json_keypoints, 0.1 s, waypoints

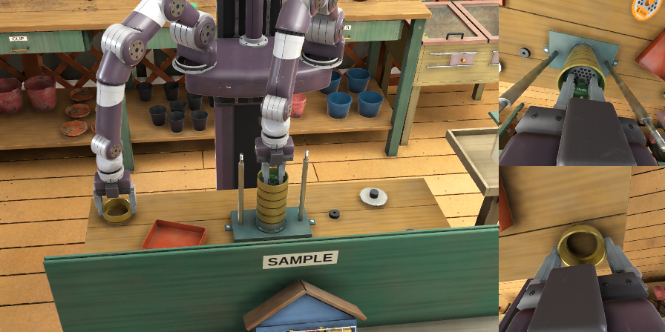R 326 -435 28, 0 0 -100, 1 -100 0, 82. L 407 -1 175, 0 0 -100, 0 -100 0, 29. Base. Camera 1605 -217 1168, -78 10 -62, 11 99 2
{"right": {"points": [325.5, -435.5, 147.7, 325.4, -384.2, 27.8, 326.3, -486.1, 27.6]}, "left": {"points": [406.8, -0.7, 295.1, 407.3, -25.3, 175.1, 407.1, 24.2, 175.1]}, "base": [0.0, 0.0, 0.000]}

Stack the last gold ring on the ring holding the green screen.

{"right": {"points": [325.8, -435.7, 148.3, 325.9, -390.3, 28.6, 326.8, -479.4, 28.0]}, "left": {"points": [406.3, -0.6, 296.5, 407.1, -29.0, 176.7, 406.6, 26.7, 176.4]}, "base": [0.3, -0.4, 0.000]}
